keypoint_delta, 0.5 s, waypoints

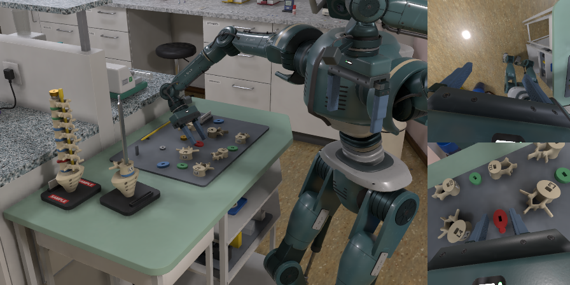R -75 807 1681, 50 74 -45, -65 -2 -76, 45. L 257 378 880, 0 100 0, -46 0 89, 110. Base. Camera 1639, -1 44 90, 100 2 0

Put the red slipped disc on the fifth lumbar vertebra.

R500508500499499501499499501 L500500500 B500500500
